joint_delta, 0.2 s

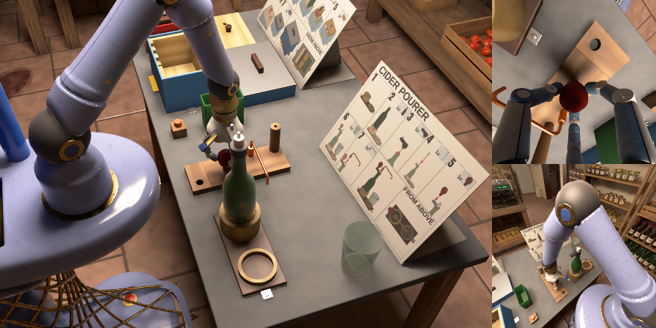R joints -18 41 2 121 -3 18 -77, 419 127 74, 0 0 -100, -17 99 0, 38, tips 0 -27 146, 24 14 146, -22 13 146. Torso joints 591. Base. Camera 167 -788 1107, 21 63 -75, 95 -32 0

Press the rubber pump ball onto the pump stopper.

R500500501500500500500485t500527487i468482480m532481479 B500500500
